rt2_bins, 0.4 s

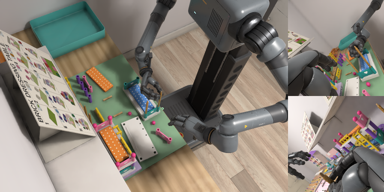R 380 85 181, -31 95 0, 95 31 1, 4, tips 16 35 123, 24 55 125, 6 55 124, -14 43 56. L 392 309 256, 14 -31 -94, -37 87 -34, 96, tips 17 13 122, 29 -106 123, 6 -107 125, -18 -107 121. Base. Camera 860 647 1415, -29 -41 -86, -87 49 6

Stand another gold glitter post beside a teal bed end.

0 128 128 126 129 127 128 255 128 128 128 128 128 128 128 128 128 128 128 128 128 128 128 128 128 128 0 128 128 128 128 128 128 128 128 128 128 128 128 128 128 128
